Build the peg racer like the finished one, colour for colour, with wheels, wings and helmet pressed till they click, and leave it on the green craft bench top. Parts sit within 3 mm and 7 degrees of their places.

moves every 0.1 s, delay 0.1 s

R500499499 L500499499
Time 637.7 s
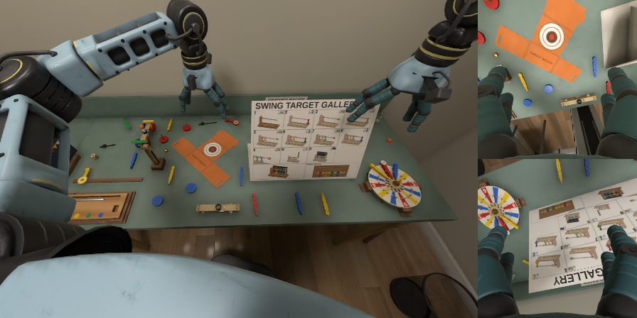C555 R587570329500600500403500525112t519434631i519566631m481566631r481434631e613527258 L474587359500600500597500476112t519566631i519434631m481434631r481566631e415543311 E514555

E490499
E466496
E432492
E400489
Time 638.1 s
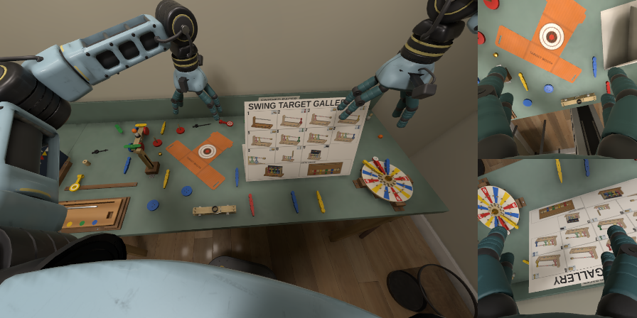C555 R580570336500600500401500517112t519434631i519566631m481566631r481434631e611527266 L465587356500600500599500483112t519566631i519434631m481434631r481566631e409544304 E510555

E379486
R500500498 E374486
L500500498 E386487
E414490
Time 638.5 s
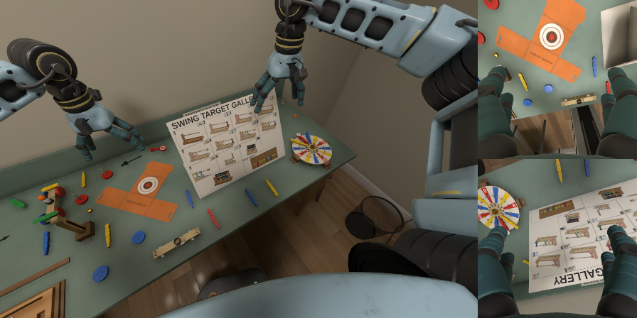C552 R520571359500600500405500468112t519434631i519566631m481566631r481434631e581528313 L410588322500600500595500532112t519566631i519434631m481434631r481566631e386545250 E482552

hold
hold
hold
hold
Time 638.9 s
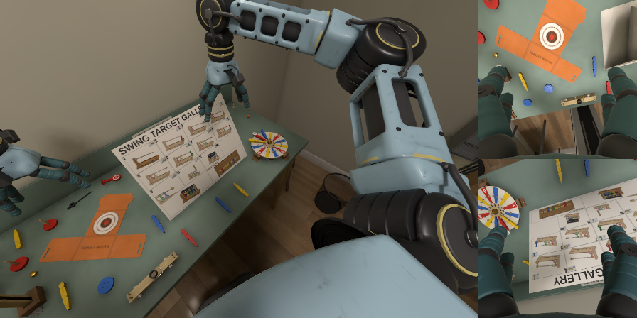C550 R490572360500600500415500447112t519434631i519566631m481566631r481434631e560529329 L391589298500600500585500553112t519566631i519434631m481434631r481566631e384545223 E468550

hold
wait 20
B500501499
B498507493
B496517484
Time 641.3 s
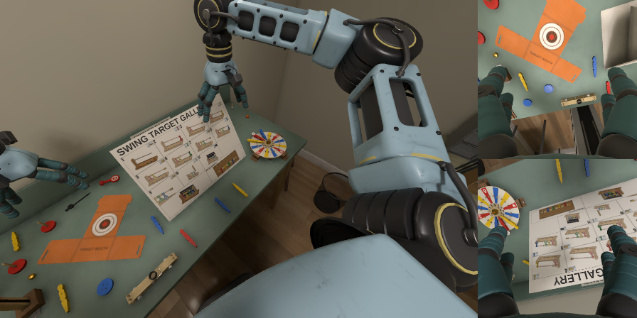C550 R490572359500600500415500447112t519434631i519566631m481566631r481434631e559529329 L391589298500600500584500554112t519566631i519434631m481434631r481566631e384545222 E468550

B493528474
B491537465
B490546457
B489553450
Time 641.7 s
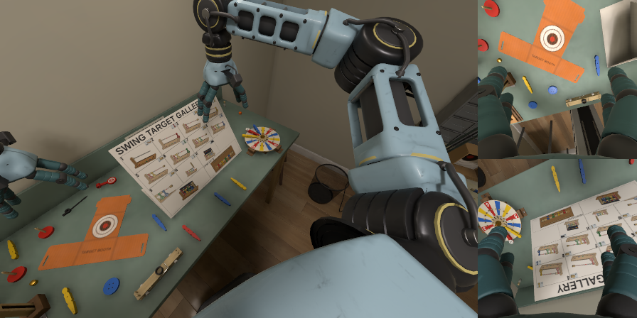C550 R489572359500600500415500447112t519434631i519566631m481566631r481434631e559529331 L390589297500600500584500554112t519566631i519434631m481434631r481566631e385545221 E468550

B487559445
B487562441
B487564439
B487564439
